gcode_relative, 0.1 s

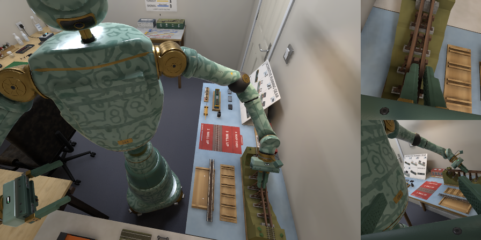R 322 -155 1258, -32 95 -7, 95 31 -5, 110. L 405 549 939, 63 -28 -72, -40 -92 0, 10. Base. Camera 580 146 1726, -63 14 -76, 25 97 -3

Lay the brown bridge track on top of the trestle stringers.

T2 G91 G1 X-1.5 Y-5.5 Z10.2 A-0.2 B-0.2 C0.0 S45.5
